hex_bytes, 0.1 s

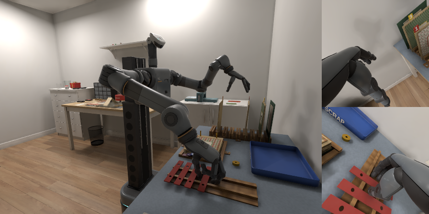R 139 327 484, -1 100 1, 90 1 -43, 27, tips 17 25 123, 25 68 125, 6 68 124, -13 41 66. L 503 116 1097, 0 100 0, -89 0 46, 96, tips 17 13 122, 29 -106 123, 6 -107 125, -18 -107 121. Base. Camera 348, -1 19 98, 100 3 0

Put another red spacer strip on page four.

800800800800800800C777FF81F8007FD7E08008007E6800800800800800800800800800800000800800800800800800800800800800800800800800800
